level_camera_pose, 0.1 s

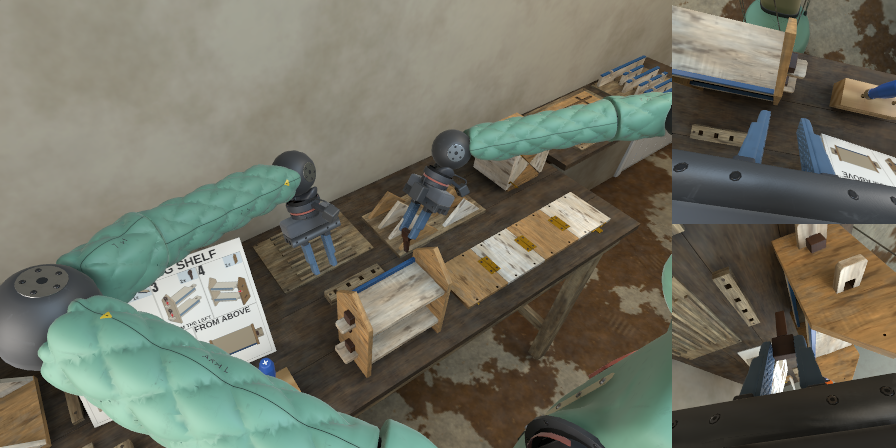R 149 822 768, -43 80 -41, 53 -15 -84, 24. L -48 784 640, 25 90 -36, -85 2 -53, 32. Base. Camera 1045, -2 72 69, 100 3 0
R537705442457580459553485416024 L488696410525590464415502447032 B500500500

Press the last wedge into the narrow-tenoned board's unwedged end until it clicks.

R547702437458579455552481417000
